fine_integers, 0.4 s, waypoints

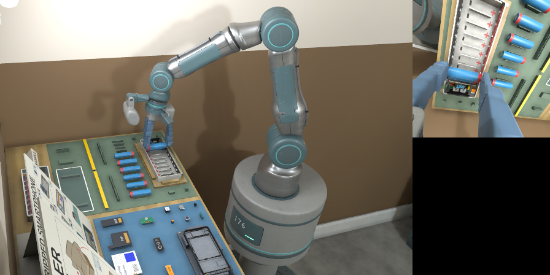R 366 -317 60, 12 -5 -99, 92 -37 13, 63. Base. Camera 1198 658 958, -63 -55 -55, -71 69 13
36606,-31674,5959,25118,17029,1090,6321,0,0,0

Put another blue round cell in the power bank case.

36518,-31578,4714,25389,17051,861,5857,14,4,2
